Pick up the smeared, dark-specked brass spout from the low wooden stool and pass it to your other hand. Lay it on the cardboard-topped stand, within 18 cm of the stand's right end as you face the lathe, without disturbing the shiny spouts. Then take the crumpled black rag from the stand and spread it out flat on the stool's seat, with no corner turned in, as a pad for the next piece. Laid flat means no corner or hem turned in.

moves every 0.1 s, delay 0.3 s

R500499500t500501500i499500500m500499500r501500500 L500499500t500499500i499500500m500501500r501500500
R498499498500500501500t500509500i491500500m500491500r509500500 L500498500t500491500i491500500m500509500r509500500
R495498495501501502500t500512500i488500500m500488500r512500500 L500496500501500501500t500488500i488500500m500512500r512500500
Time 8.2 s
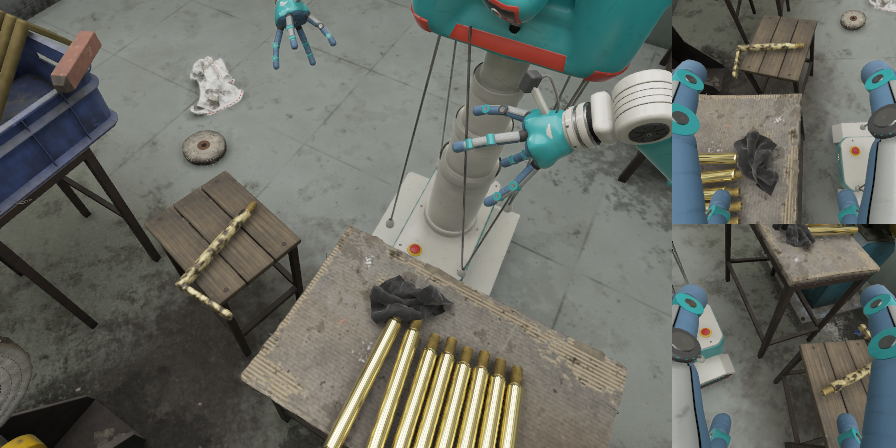C556 R484665486529555422407536491126t500427623i572500623m500572623r428500623e467563534 L561630373431568526493458591126t500573623i573500623m500427623r427500623e655636370

R490497489502501503500t500511500i489500500m500489500r511500500 L500493499501500502500t500489500i489500500m500511500r511500500
R484496482503502506500t500508499i490500499m500490499r510500499 L500490498502501504500t500492500i489500500m500511500r511500500
R476495475504503508500t500506500i490500500m500490500r510500500 L500486497503501505500t500494500i489500500m500511500r511500500
R471495469506504510500t500505500i489500500m500489500r511500500 L499484496504501506500t500495500i489500500m500511500r511500500
R468494465506504511500t500505500i488500500m500488500r512500500 L499482496504501507500t500495500i489500500m500511500r511500500
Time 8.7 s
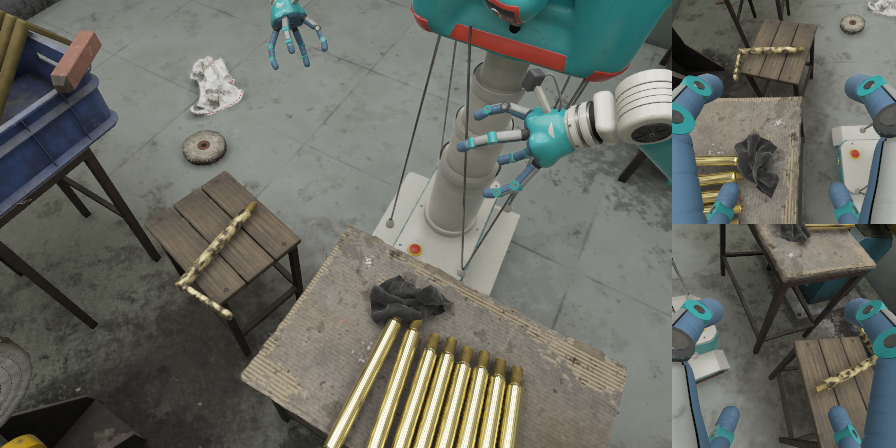C556 R481665482526558423406532493107t500440624i560500624m500560624r440500624e467562533 L561628373430566527494457590107t500560623i560500623m500440623r440500623e655635370

R466494464506504511500t500507500 L499481496504501507500t500494500i489500500m500511500r511500500
R466494464506504512500t500508500i496500500m500496500r504500500 L499480496504501507500t500492500i495500500m500505500r505500500
R466494464506504512500t500508500i497500500m500497500r503500500 L499481497504501506500t500491500i495500500m500505500r505500500
R470494470506504510500t500501500i493500499m500493499r507500499 L499484497504501505500t500491500i496500500m500504500r504500500
R477496478504504508500t500512498i475500494m500475494r525500494 L499487498503501505500t500502499i497500499m500503499r503500499
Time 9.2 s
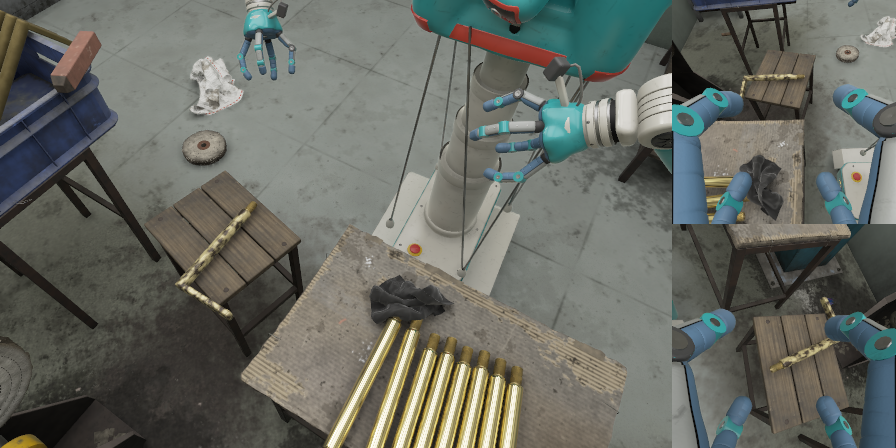C556 R463662464508570429401514502082t500449623i545500623m500545623r455500623e466558529 L560618371423555533502450587082t500551624i544500624m500456624r456500624e655635369

R485497482503502505500t500501500i498500500m500498500r502500500e499520509 L500490499502500504500t500491498i482500496m500518496r518500496e499501500
R485497485503502505500t500502500i507500501m500507501r493500501e502528516 L500491499502500503500t500496500i499500500m500501500r501500500e496502502
R480496483503503507500 L500489498502501504500t500489499i488500498m500512498r512500498
R472495475504504509500 L499486497503501505500t500500501i507500501m500493501r493500501
R467493466506504511500 L499483496504501506500
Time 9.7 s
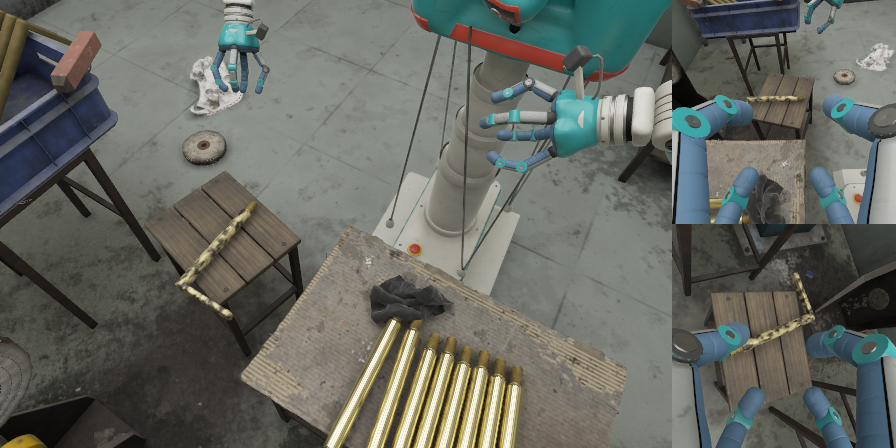C556 R450661450494576435400499508061t500459623i533500622m500533622r467500622e465565531 L560611369419546537507446584061t500541623i533500622m500467622r467500622e654634369

R467493463507503511500i501500500m500501500r499500500 L499481496504501507500i508500501m500492501r492500501
R469491462508502510500 L499481496504501507500t500502500
R473488462510501509500 L499481496504501507500
R476484462512499507500 L499481496504501507500
R480480460513496504500 L499481496504501507500
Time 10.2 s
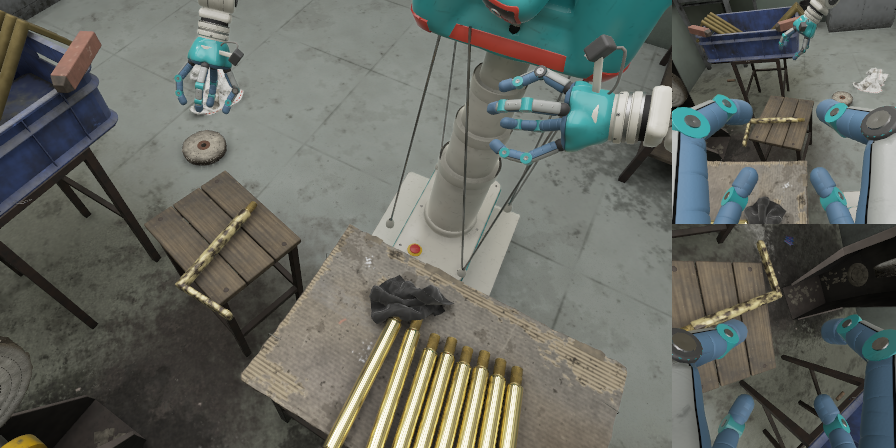C556 R436659436478579443402482512072t500458623i543500623m500543623r457500623e463588531 L559604367416536541514442580063t500539623i538500623m500462623r462500623e651634369

R483477459515494502500 L499481497505501507500
R485475459516494501500 L499480497505501507500
R486474459516494501500 L499481496504501507500e489500501
R487474459516493501500 L499482496504501507500e489500502
R488476462515494501500 L499482497504501506500
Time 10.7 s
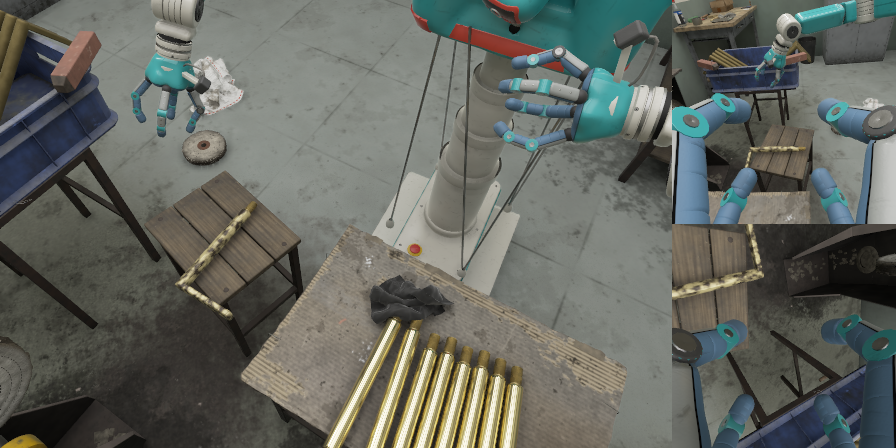C556 R423651414472588461405470501072t500458623i543500623m500543623r457500623e457598505 L558594365413521545524438575066t500540623i539500623m500461623r461500623e648634369

R489479468512495501500 L499484498503501505500
R491483475510496501500 L500488499502501504500
R494488484507497501500 L500491500502500503500
R497493491504499501500 L500494500501500502500
R498496497501500501500
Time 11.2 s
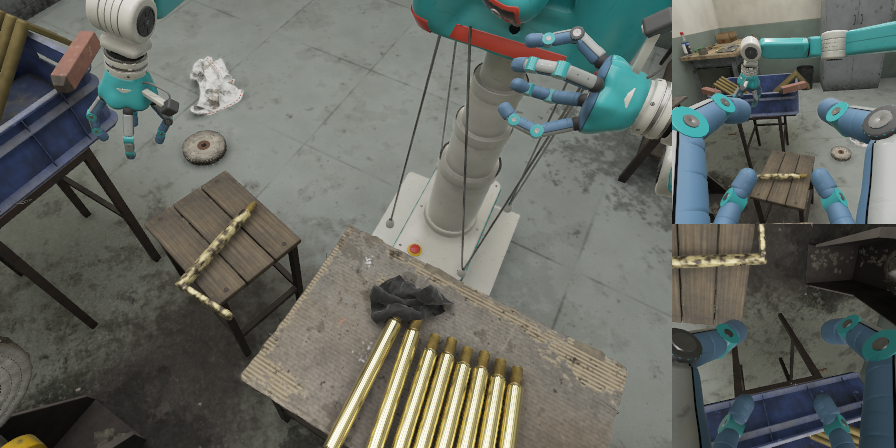C556 R415638392475596485406472480072t500458623i543500623m500543623r457500623e459593468 L557584363412506548533436569066t500540623i539500623m500461623r461500623e643633369

hold
hold
hold
hold
hold
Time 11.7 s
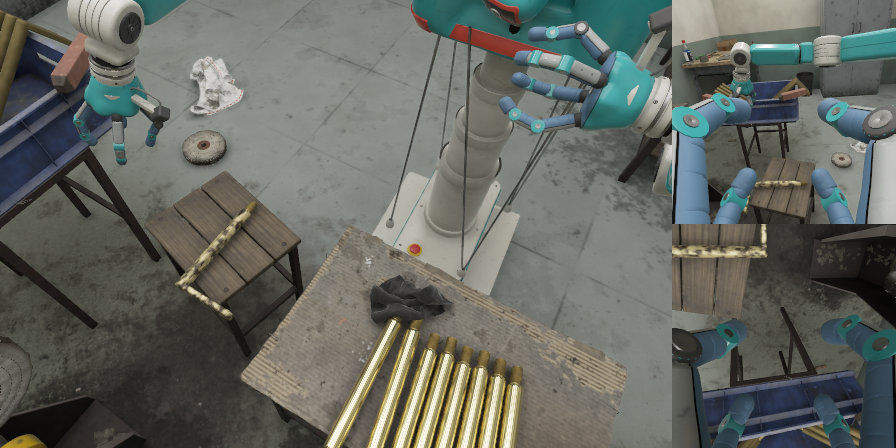C556 R414636388474596490407472477072t500458623i543500623m500543623r457500623e463589457 L557582362412504548535436568066t500540623i539500623m500461623r461500623e642633369

R501497502 L501498502
L501497502
hold
hold
hold
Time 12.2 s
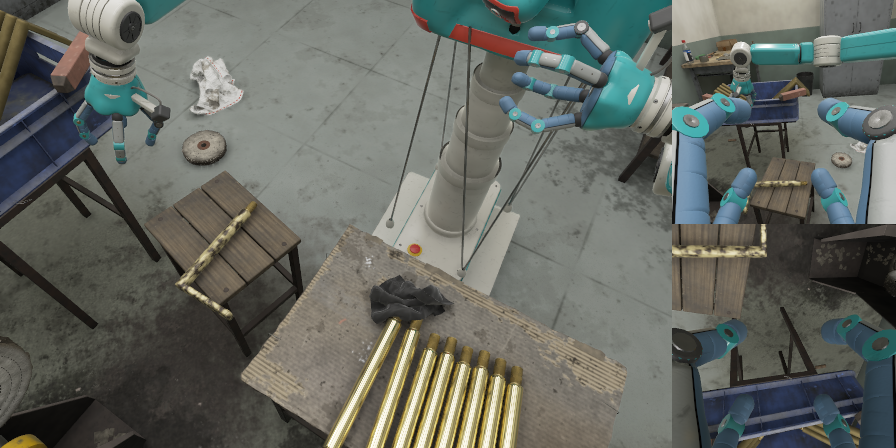C556 R414635389474596490407472477072t500458623i543500623m500543623r457500623e463589457 L557582363412504548535436568066t500540623i539500623m500461623r461500623e642633369

Le511496495
Le526489486
Le534482481
L501499501e534478481
Le532475483
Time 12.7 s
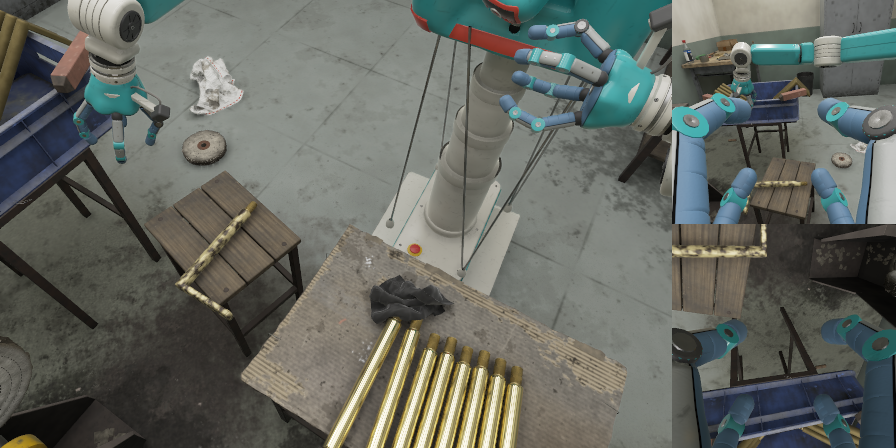C556 R414635389474596490407472477072t500458623i543500623m500543623r457500623e463589457 L557581363412504548535436569066t500540623i539500623m500461623r461500623e644632368

Le529473484
L501499501e526471486
Le523470488
Le519469489
Le516470491
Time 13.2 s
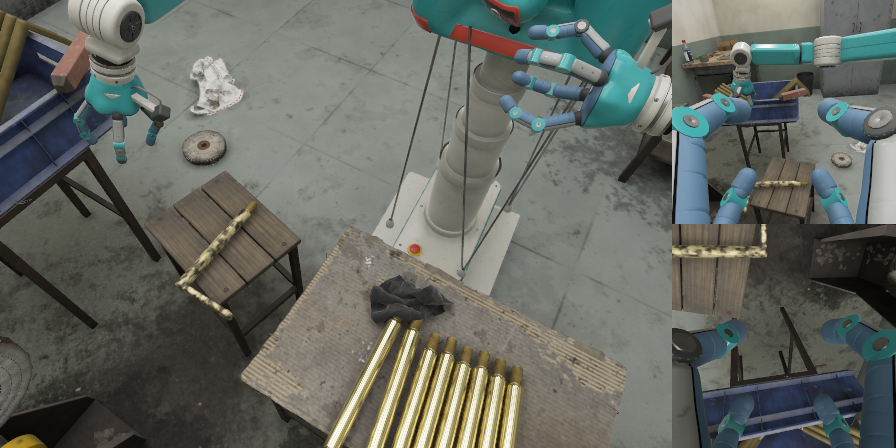C556 R414635389474596490407472477072t500458623i543500623m500543623r457500623e463589457 L557582363412504548535436569066t500540623i539500623m500461623r461500623e661619358

Le514471493
Le509474494
L501499501
L501499501501500500500
hold
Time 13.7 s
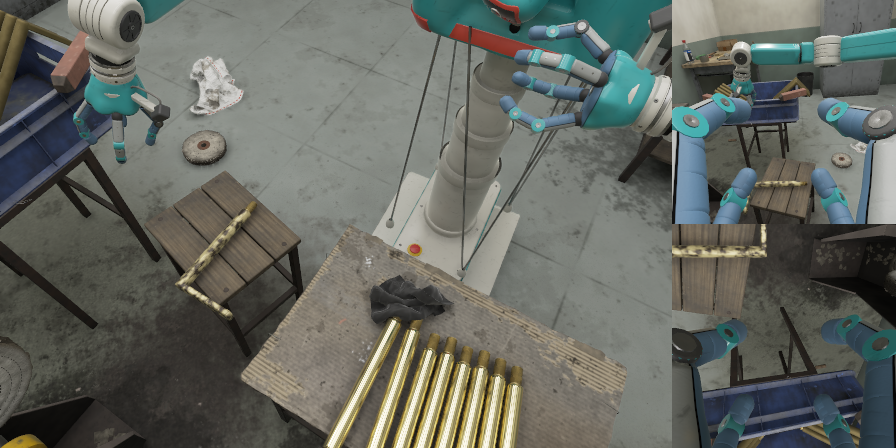C556 R414635389474596490407472477072t500458623i543500623m500543623r457500623e463589457 L557582363412504548535436569066t500540623i539500623m500461623r461500623e671602352

hold
R500499501 L500499501
R500501501 L500502501
R501505501e500509500 L501505501e499509500
R501509501e500515500 L501508501e498515500
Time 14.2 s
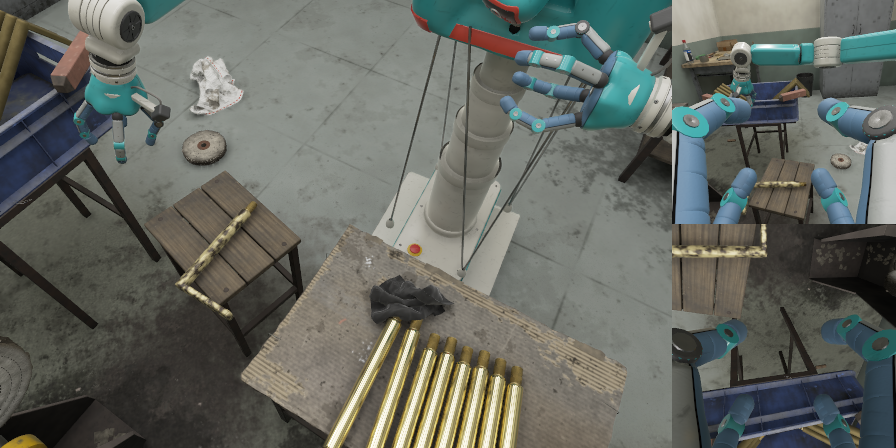C556 R414635389474596490407472477072t500458623i543500623m500543623r457500623e463589457 L557582363412503548535436568066t500540623i539500623m500461623r461500623e673599351

R501513501e500518499 L500512501e498519500
R500514501e500519499 L500514501e498521500
R500517501e499522499 L501518501e498523500
R501520501500500500500e499524499 L501520501e499525500
R501522501e499525500 L500521500e498526500
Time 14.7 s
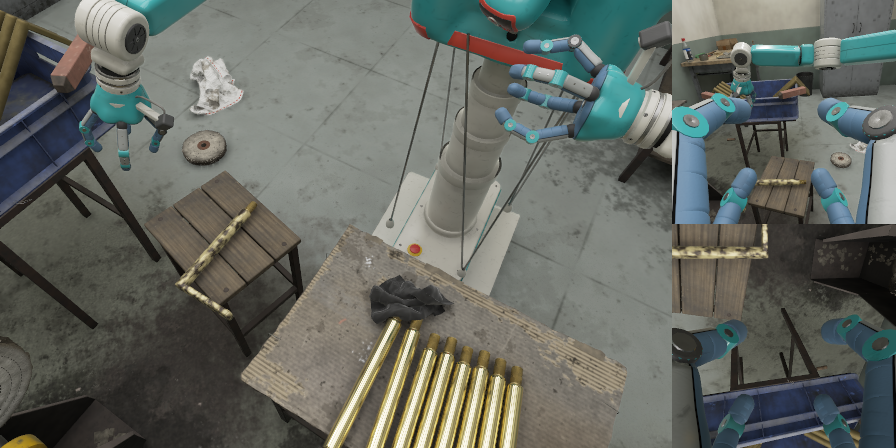C556 R414641389474596490407472477072t500458623i543500623m500543623r457500623e463594457 L557587363412503548535435568066t500540623i539500623m500461623r461500623e672605352

R500520500e499523500 L500520501e498525500
R500519501e499523500 L500519501e499524499
R500517501e498522500 L501518501e499522499
R501517501e498522500 L501518501e499522499
R501516500500500500500e498521500 L501516501e499521498
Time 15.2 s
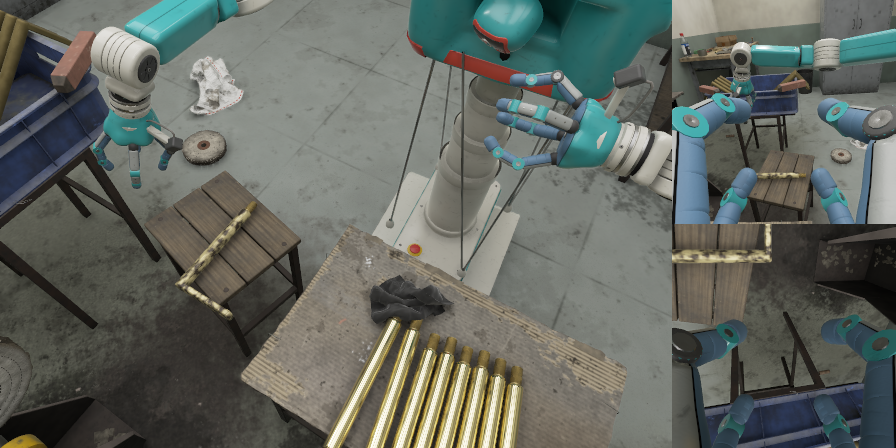C556 R414653389474596490407472477072t500458623i543500623m500543623r457500623e462607457 L557599363412503548535435568066t500540623i539500623m500461623r461500623e671619352

R500519501e498523500 L500518501e499523498
R500520501e498524500 L500520500e499524499
R500518501e498523500 L500519500e499523499
R500516501e498522500 L501517501e499521498
R500517501e497522500 L501517501e499521498
